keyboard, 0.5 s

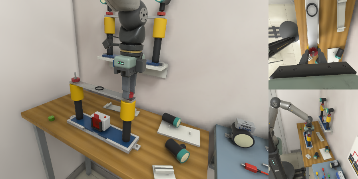R -5 182 407, 0 100 0, 42 0 91, 31. Base. Camera 394, 3 38 92, 100 -7 0

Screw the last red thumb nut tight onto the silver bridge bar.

> d1 e57 x30
